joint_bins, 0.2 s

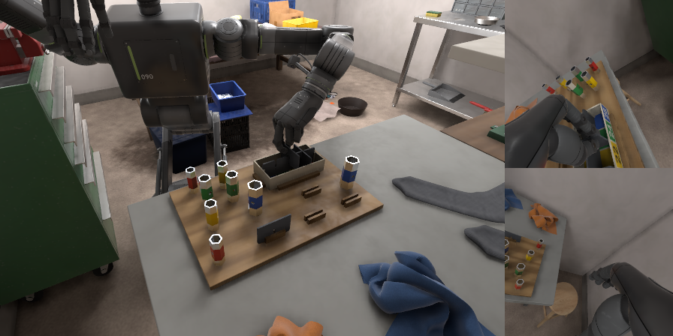R joints 143 21 -84 99 -83 97 -102, 437 -15 337, 0 0 -100, 100 0 0, 96, tips 15 -12 123, 21 106 124, 4 106 125, -13 107 122, -28 104 102. L joints 67 86 -50 110 114 -64 -37, 433 344 77, 2 -6 -100, -56 83 -6, 0, tips 15 -38 124, 23 -50 126, 6 -54 125, -10 -43 56, -22 -41 51. Torso joints 170. Camera 1013 225 467, -79 5 -61, 8 100 -2

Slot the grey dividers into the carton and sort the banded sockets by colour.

128 128 128 128 128 128 128 255 128 128 128 128 128 128 128 128 128 128 128 128 128 128 128 123 129 125 129 127 135 125 0 128 128 128 128 128 128 128 128 128 128 128 128 128 128 128 128
